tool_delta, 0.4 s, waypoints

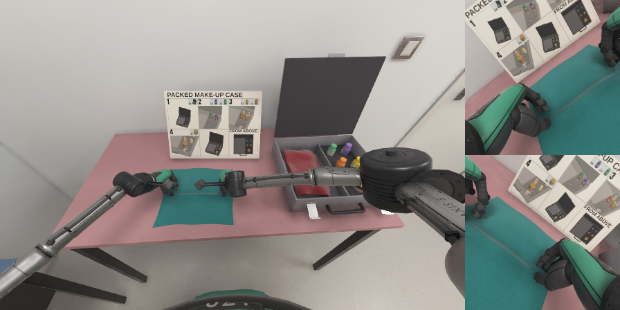R -35 599 384, -11 99 -1, -11 0 99, 10, tips 15 33 125, 21 56 126, 4 60 124, -12 57 122, -28 62 110. L -236 598 387, 13 99 1, -10 2 -99, 13, tips 15 -31 125, 23 -57 126, 6 -63 126, -10 -40 66, -21 -39 59. Base. Head -3 44. Camera 614, 0 72 70, 100 0 0

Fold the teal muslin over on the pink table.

R498500503501500500490t499509500i500491499m500494501r500492500l500490500 L498502504499500500487t500491499i500509499m500502500r500500500l500500500 B500500500 E500500
